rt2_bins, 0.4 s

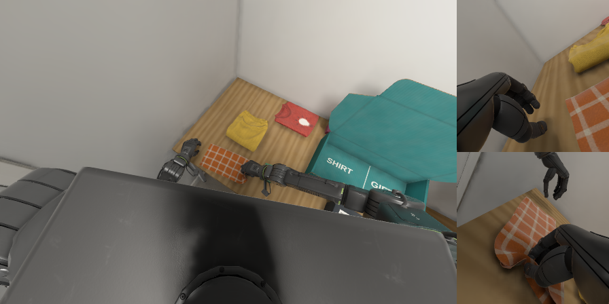R 330 -37 814, 6 14 -99, 37 92 15, 0, tips 14 38 101, 17 50 105, 3 49 104, -11 46 103, -23 47 92. L 406 217 852, 47 -12 -88, -88 3 -47, 19, tips 13 -23 104, 17 -55 105, 4 -55 105, -10 -55 102, -23 -58 92. Base. Camera 111 11 1537, 40 7 -91, 18 -98 0

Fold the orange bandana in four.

0 132 140 148 123 130 133 255 128 129 128 128 128 128 128 128 128 128 127 128 128 128 128 128 128 128 128 128 128 193 128 128 128 128 128 128 128 128 128 128 128 128 128 128 128 128 128 128
